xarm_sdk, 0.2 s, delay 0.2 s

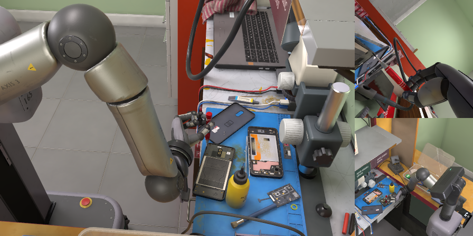R 506 8 114, 77 63 -4, -64 77 -1, 6, tips 13 29 104, 20 47 105, 6 47 104, -9 37 47. Camera 487 -531 654, -6 71 -70, 100 9 0
arm.set_servo_cartesian([505.6, 8.3, 114.1, -162.6, 87.4, -123.2])
arm.set_gripper_position(58)
arm.move_thumb(12.9, 29.0, 104.4)
arm.move_index(20.4, 47.3, 105.3)
arm.move_middle(5.6, 47.0, 104.0)
arm.move_ring(-8.5, 36.6, 46.6)

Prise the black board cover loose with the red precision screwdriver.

arm.set_servo_cartesian([494.1, 15.3, 113.0, -76.8, 84.4, -52.0])
arm.set_gripper_position(0)
arm.move_thumb(14.3, 45.9, 97.9)
arm.move_index(18.7, 40.0, 102.5)
arm.move_middle(4.9, 39.5, 100.6)
arm.move_ring(-8.5, 36.7, 46.6)
